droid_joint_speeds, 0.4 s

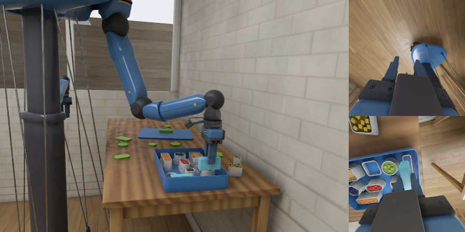R joints 93 18 90 0 -108 -41, 58 -674 105, 0 0 -100, -78 -63 0, 23. L joints 36 -5 119 0 -114 -36, 329 399 108, 0 0 -100, 0 -100 0, 42. Torso joints 788. Base. Camera -833 -949 434, 89 43 -18, 44 -90 4

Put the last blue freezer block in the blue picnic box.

[0.03, 0.02, -0.08, 0.01, 0.04, 0.01, 1.00, 0.00, 0.00, 0.01, 0.00, 0.00, 0.00, 0.55, 0.000, 0.000, 0.000, 0.000]
